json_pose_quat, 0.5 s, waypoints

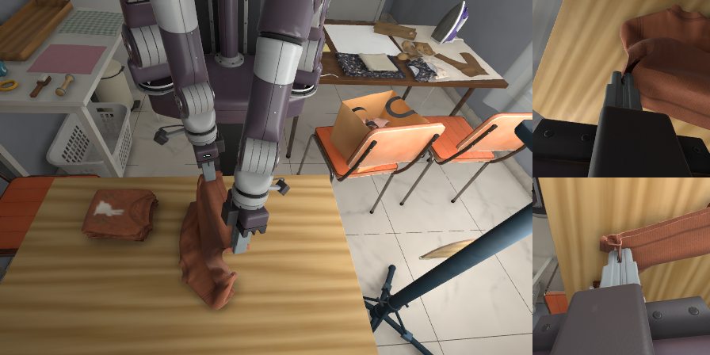R 303 -52 971, 8 5 -100, 96 25 8, 3. L 502 21 972, 33 -16 -93, -89 -38 -25, 3. Base. Camera 759 20 1528, -62 11 -78, 7 99 8
{"right": {"position": [0.303, -0.052, 0.971], "rotation": [0.016, 0.609, 0.792, 0.041], "gripper": 0.003}, "left": {"position": [0.502, 0.021, 0.972], "rotation": [0.029, -0.809, 0.557, -0.185], "gripper": 0.003}, "base": [0.000, 0.000, 0.000]}

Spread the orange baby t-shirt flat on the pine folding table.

{"right": {"position": [0.293, -0.043, 0.958], "rotation": [0.011, 0.611, 0.791, 0.034], "gripper": 0.002}, "left": {"position": [0.496, 0.032, 0.960], "rotation": [0.015, -0.812, 0.556, -0.177], "gripper": 0.001}}
